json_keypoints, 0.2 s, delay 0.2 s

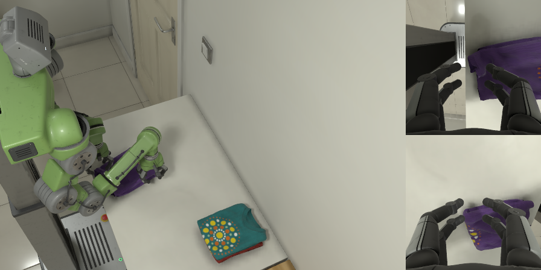R 356 -98 93, 0 0 -100, -100 -1 0, 34, tips 18 -25 146, 18 25 147, -18 25 146, -18 -25 146. L 166 36 88, -7 0 -100, 100 1 -7, 45, tips 18 30 147, 18 -31 147, -18 -31 146, -18 31 146. Base. Camera 62 -1042 1658, 29 53 -79, 90 -43 5
{"right": {"points": [355.4, -98.0, 213.0, 382.7, -97.8, 93.0, 328.8, -98.2, 92.9], "thumb": [18.5, -24.8, 146.3], "index": [18.4, 25.1, 146.5], "middle": [-18.4, 25.3, 146.4], "ring": [-18.4, -25.5, 146.3]}, "left": {"points": [174.7, 35.9, 207.2, 198.6, 36.1, 85.2, 133.6, 35.4, 89.9], "thumb": [18.4, 30.4, 146.6], "index": [18.4, -30.7, 146.7], "middle": [-18.4, -30.9, 146.4], "ring": [-18.4, 31.0, 146.3]}, "base": [0.0, 0.0, 0.000]}

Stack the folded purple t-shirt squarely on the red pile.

{"right": {"points": [363.2, -82.3, 213.3, 387.5, -80.1, 92.7, 333.6, -84.6, 94.0], "thumb": [18.5, -24.6, 146.1], "index": [18.4, 24.4, 146.4], "middle": [-18.4, 25.4, 146.4], "ring": [-18.4, -25.6, 146.3]}, "left": {"points": [222.0, 54.9, 216.0, 234.9, 57.0, 94.7, 191.2, 53.3, 98.0], "thumb": [18.4, 18.2, 144.7], "index": [18.4, -14.6, 143.5], "middle": [-18.4, -14.7, 143.7], "ring": [-18.4, 15.8, 143.5]}, "base": [0.1, 0.0, 0.000]}
